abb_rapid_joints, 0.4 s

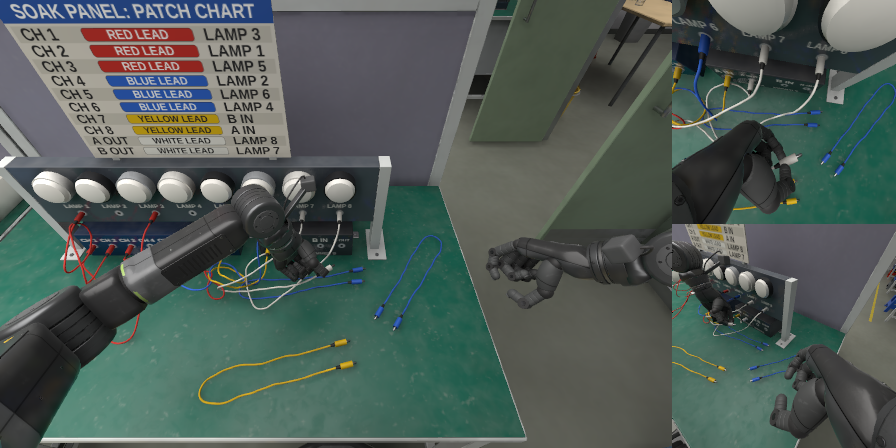R joints -11 78 2 121 97 -50 15, 347 -277 1027, -20 47 -86, 95 31 -6, 13, tips 17 27 106, 17 67 108, 6 43 74, -10 40 66, -21 39 60. L joints 50 28 -60 96 63 -82 99, 432 22 934, -37 -66 -65, -62 -34 70, 0, tips 18 -36 105, 19 -56 107, 7 -45 63, -10 -43 56, -22 -42 51. Torso joints 393. Base. Head 0 47. Camera 71 -2 1485, 68 0 -73, 0 -100 0
T_ROB_R: MoveAbsJ [-10.7,78.2,2.5,121.1,97.0,-49.6,15.1], vmax, fine, tool0;
T_ROB_R: g_MoveTo 12.9;
T_ROB_R: Set_thumb [17.4,27.3,106.0];
T_ROB_R: Set_index [17.2,66.9,108.0];
T_ROB_R: Set_middle [6.3,43.5,74.1];
T_ROB_R: Set_ring [-10.0,39.9,66.0];
T_ROB_R: Set_little [-21.2,38.7,60.0];
T_ROB_L: MoveAbsJ [49.5,28.3,-59.8,95.7,62.7,-81.8,99.2], vmax, fine, tool0;
T_ROB_L: g_MoveTo 0.0;
T_ROB_L: Set_thumb [18.3,-35.7,105.5];
T_ROB_L: Set_index [18.7,-56.1,107.0];
T_ROB_L: Set_middle [6.6,-45.3,62.7];
T_ROB_L: Set_ring [-10.5,-43.4,55.6];
T_ROB_L: Set_little [-21.9,-41.5,50.7];
Set_torso [392.8];
Set_base [0.0,0.0,0.0];
Set_head [0.0,47.0];

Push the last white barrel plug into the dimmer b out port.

T_ROB_R: MoveAbsJ [-10.6,78.2,2.3,121.2,97.0,-49.6,15.2], vmax, fine, tool0;
T_ROB_R: g_MoveTo 13.2;
T_ROB_R: Set_index [17.3,67.0,107.9];
T_ROB_R: Set_middle [6.3,43.5,73.8];
T_ROB_R: Set_ring [-10.1,39.9,65.9];
T_ROB_R: Set_little [-20.9,39.2,59.7];
T_ROB_L: MoveAbsJ [45.0,22.0,-57.3,90.8,54.4,-78.1,122.8], vmax, fine, tool0;
T_ROB_L: Set_thumb [21.3,-52.2,96.0];
T_ROB_L: Set_index [22.2,-40.6,96.6];
T_ROB_L: Set_middle [6.6,-44.6,62.7];
T_ROB_L: Set_ring [-10.2,-43.0,55.5];
T_ROB_L: Set_little [-21.1,-40.7,51.6];
